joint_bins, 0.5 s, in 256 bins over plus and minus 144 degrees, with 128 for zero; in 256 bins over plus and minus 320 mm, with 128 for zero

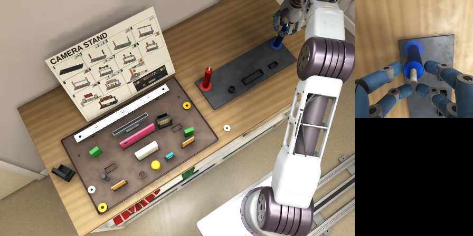R joints 42 50 61 0 69 142, 806 -482 135, 0 0 -100, -100 8 0, 30, tips 18 -24 147, 18 23 147, -18 10 143, -18 -10 143. Torso joints 420. Camera 418 272 1097, 29 -19 -94, -54 -84 0

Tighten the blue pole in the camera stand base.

129 127 129 128 127 73 69 128 129 128 128 128 128 128 131 129 128 125 129 128
